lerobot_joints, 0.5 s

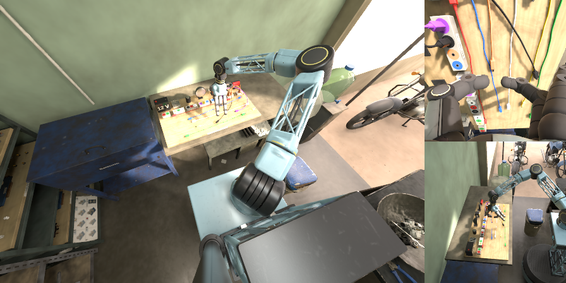R joints 54 68 68 98 117 -64 36, 738 -110 91, -1 11 -99, -100 5 2, 20, tips 0 -23 158, 30 122 160, 0 21 160, -30 125 157. Torso joints 555. Camera 4 182 851, 49 -17 -86, -33 -94 0
{"j1.pos": 54.3, "j2.pos": 67.5, "j3.pos": 68.4, "j4.pos": 98.0, "j5.pos": 117.3, "j6.pos": -63.9, "j7.pos": 35.6, "grip.pos": 13, "thumb_x.pos": 0.0, "thumb_y.pos": -22.8, "thumb_z.pos": 157.8, "index_x.pos": 30.3, "index_y.pos": 121.7, "index_z.pos": 159.7, "middle_x.pos": 0.0, "middle_y.pos": 20.6, "middle_z.pos": 160.0, "ring_x.pos": -30.3, "ring_y.pos": 124.9, "ring_z.pos": 156.7, "t1.pos": 555.2}

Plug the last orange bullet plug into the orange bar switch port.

{"j1.pos": 60.0, "j2.pos": 80.0, "j3.pos": 72.6, "j4.pos": 93.0, "j5.pos": 125.1, "j6.pos": -62.4, "j7.pos": 21.9, "grip.pos": 12, "thumb_x.pos": 0.0, "thumb_y.pos": -21.5, "thumb_z.pos": 157.3, "index_x.pos": 30.3, "index_y.pos": 124.2, "index_z.pos": 157.2, "middle_x.pos": 0.0, "middle_y.pos": 19.5, "middle_z.pos": 160.0, "ring_x.pos": -30.3, "ring_y.pos": 124.7, "ring_z.pos": 156.8, "t1.pos": 555.4}
